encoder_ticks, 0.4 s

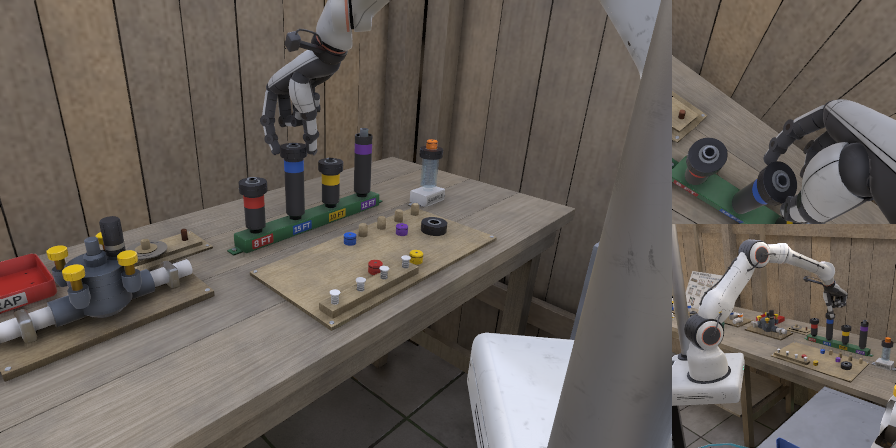R joints -35 36 75 7 40 -38, 647 488 968, 0 0 -100, 62 78 0, 13, tips -4 43 176, 46 91 178, 9 63 99, -14 59 88, -31 58 79. Torso joints 488. Base. Camera -270 280 1218, 90 12 -41, 13 -99 1
1646,2459,2902,2132,2498,1615,13,-4,43,176,46,91,178,9,63,99,-14,59,88,-31,58,79,488,0,0,2048

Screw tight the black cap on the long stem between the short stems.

1646,2458,2902,2131,2498,1616,3,12,49,175,35,84,175,9,63,98,-14,59,88,-31,58,79,489,0,0,2048
